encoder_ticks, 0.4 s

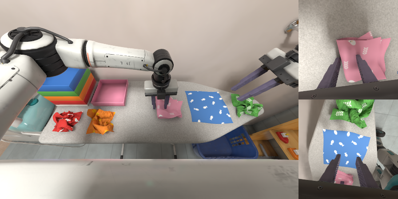R joints 112 80 -107 99 -67 88 -72, 410 -382 1010, 0 34 -94, -100 0 0, 45. L joints 92 6 -102 89 -87 75 -96, 412 -55 898, 0 -6 -100, 0 -100 6, 46. Torso joints 384. Base. Head 0 55. Camera 142 0 1342, 57 0 -82, 0 -100 0
3318,2959,835,3169,1288,3048,1232,45,3093,2111,892,3066,1054,2902,951,46,384,0,0,2048,2049,2673

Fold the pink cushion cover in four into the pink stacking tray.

3318,2959,835,3169,1288,3048,1232,45,3088,2109,889,3064,1050,2899,951,46,384,0,0,2048,2048,2672
